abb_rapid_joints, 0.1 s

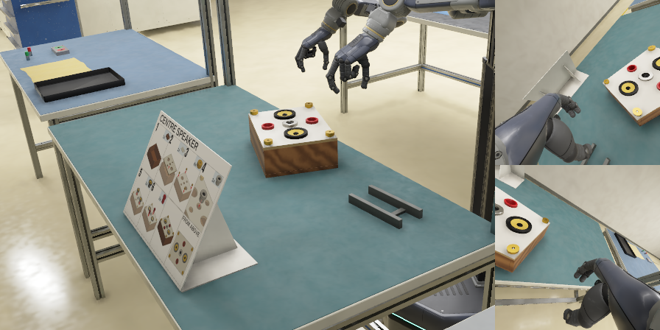R joints 66 55 -87 115 34 -77 40, 473 -213 1002, 0 0 -100, 100 4 0, 61, tips 15 9 124, 24 85 125, 6 84 126, -10 40 66, -21 39 59. L joints 93 103 -89 123 74 -57 50, 409 341 1114, 0 0 -100, -98 -18 0, 60, tips 15 -9 125, 23 -85 125, 6 -84 125, -10 -40 66, -22 -39 59. Torso joints 671. Base. Camera 577 1866 1630, 7 -90 -43, -100 -4 -8
T_ROB_R: MoveAbsJ [66.1,54.9,-87.5,114.5,34.3,-76.9,40.1], vmax, fine, tool0;
T_ROB_R: g_MoveTo 60.5;
T_ROB_R: Set_thumb [14.6,9.0,124.3];
T_ROB_R: Set_index [23.9,84.6,125.4];
T_ROB_R: Set_middle [6.4,84.5,125.5];
T_ROB_R: Set_ring [-9.7,40.5,65.8];
T_ROB_R: Set_little [-21.1,39.3,59.4];
T_ROB_L: MoveAbsJ [92.9,103.0,-89.0,123.4,73.7,-57.1,50.4], vmax, fine, tool0;
T_ROB_L: g_MoveTo 60.3;
T_ROB_L: Set_thumb [15.2,-9.0,124.6];
T_ROB_L: Set_index [23.3,-84.7,125.0];
T_ROB_L: Set_middle [6.3,-83.9,125.3];
T_ROB_L: Set_ring [-9.6,-40.5,66.5];
T_ROB_L: Set_little [-21.7,-39.1,59.5];
Set_torso [670.8];
Set_base [0.0,0.0,0.0];

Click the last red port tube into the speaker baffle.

T_ROB_R: MoveAbsJ [66.0,54.9,-87.5,114.4,34.3,-76.8,40.1], vmax, fine, tool0;
T_ROB_R: g_MoveTo 60.3;
T_ROB_R: Set_thumb [14.8,8.6,124.5];
T_ROB_R: Set_index [23.8,85.2,125.4];
T_ROB_R: Set_ring [-9.7,40.5,65.9];
T_ROB_R: Set_little [-20.6,39.4,59.5];
T_ROB_L: MoveAbsJ [96.8,103.0,-87.2,122.1,78.1,-56.3,43.6], vmax, fine, tool0;
T_ROB_L: g_MoveTo 60.4;
T_ROB_L: Set_thumb [15.4,-9.1,124.0];
T_ROB_L: Set_middle [6.3,-84.0,125.2];
T_ROB_L: Set_ring [-9.6,-40.5,66.6];
T_ROB_L: Set_little [-21.6,-39.1,59.5];
